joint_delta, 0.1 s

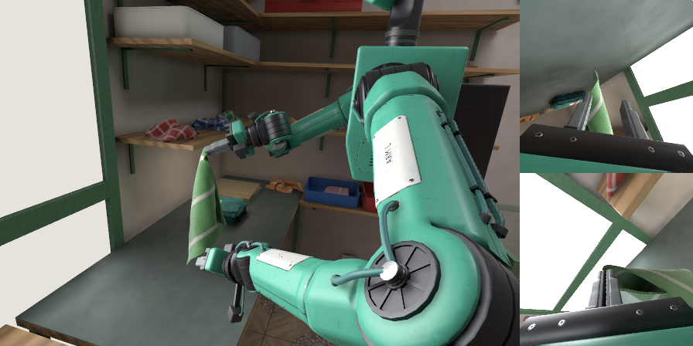R joints 58 10 -81 122 -6 -100 -57, 523 90 1208, 91 20 -37, -14 -70 -70, 3. L joints -12 71 -39 124 -36 -16 50, 424 276 966, 73 -48 -48, 68 54 50, 45. Torso joints 824. Base. Camera 141 830 1387, 28 -92 -28, -95 -30 5

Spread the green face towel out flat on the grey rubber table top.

R532479482474506489455501 L500500500501500500500500 B500500500
